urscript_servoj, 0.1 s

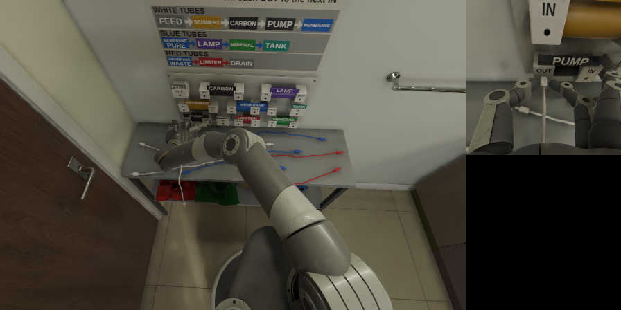R joints -43 97 46 60 56 -82 60, 557 657 883, 88 25 -40, 28 -96 0, 20, tips 0 -23 175, 30 113 167, 0 21 177, -30 114 165. Torso joints 928. Base. Head 22 60. Camera 2 182 1781, 47 19 -86, 37 -93 0
servoj([-0.7426, 1.6880, 0.8098, 1.0499, 0.9767, -1.4317, 1.0461])
rq_move(221)
set_thumb([0.000, -0.023, 0.175])
set_index([0.030, 0.113, 0.167])
set_middle([0.000, 0.021, 0.177])
set_ring([-0.030, 0.114, 0.165])
set_torso([0.928])
set_base([0.000, 0.000, 0.0000])
set_head([0.3824, 1.0435])

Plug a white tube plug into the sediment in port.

servoj([-0.7296, 1.6662, 0.8180, 1.1000, 0.9954, -1.4609, 1.0577])
rq_move(232)
set_thumb([0.000, -0.019, 0.174])
set_index([0.030, 0.121, 0.160])
set_middle([0.000, 0.014, 0.175])
set_ring([-0.030, 0.121, 0.160])
set_base([0.000, 0.000, -0.0005])
